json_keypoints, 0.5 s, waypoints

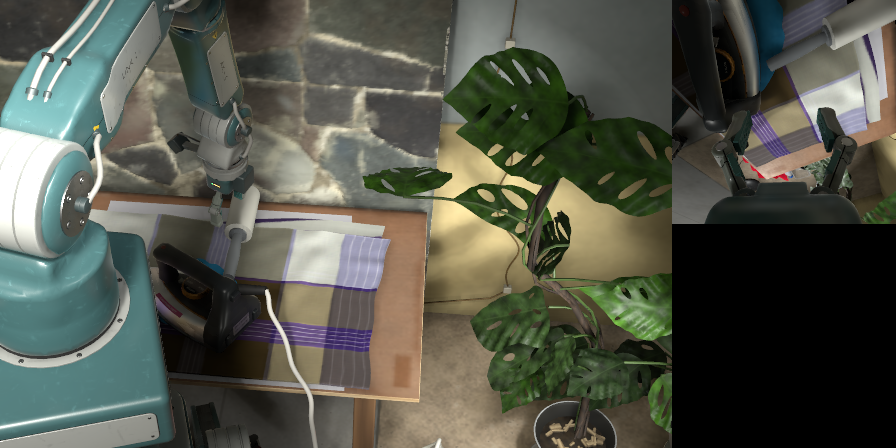R 467 -249 517, 10 0 -100, 74 -67 7, 56. Camera -831 -107 1762, 69 -17 -70, -23 -97 1
{"arm": {"points": [455.2, -248.9, 636.1, 438.9, -223.3, 513.9, 495.2, -273.8, 519.4]}}

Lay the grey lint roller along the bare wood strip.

{"arm": {"points": [487.4, -255.5, 576.8, 507.1, -217.9, 458.3, 508.4, -293.8, 458.7]}}
